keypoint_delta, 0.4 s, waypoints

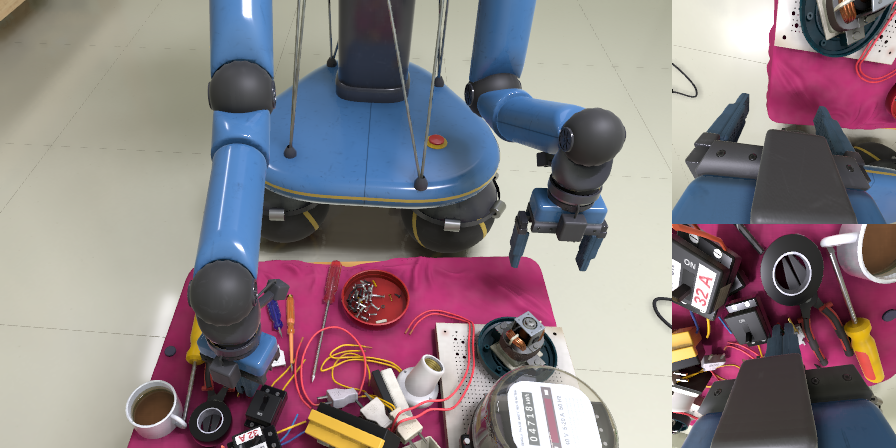R -132 706 351, 0 100 0, -92 0 39, 4. L 335 631 524, 1 100 -9, -100 2 9, 94. Camera 732, 0 72 69, 100 0 0

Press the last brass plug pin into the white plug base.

R500505500514500494486500506 L500500500
